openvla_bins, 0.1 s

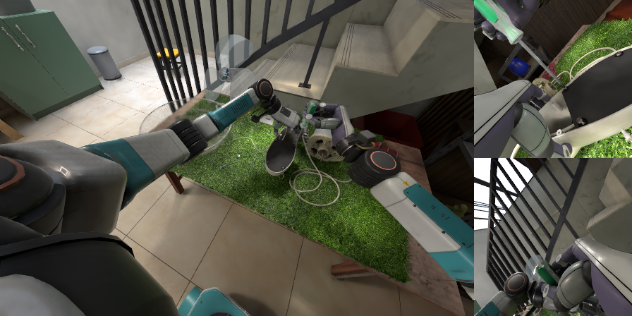R 210 -140 469, -80 -39 46, 55 -79 29, 10, tips 16 32 121, 22 60 122, 6 55 120, -12 56 119, -27 56 107. L 211 -89 656, 24 55 80, -89 -21 41, 71, tips 15 -7 122, 21 -96 121, 3 -89 123, -12 -87 119, -28 -88 105. Camera 544, 0 -64 -77

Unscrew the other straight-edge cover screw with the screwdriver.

128 128 128 130 138 144 0 128 128 128 128 128 128 128 128 128 128 128 128 128 128 128 128 128 128 128 128 128 153 128 128 128 128 128 128 128 128 128 128 128 128 128 128 128
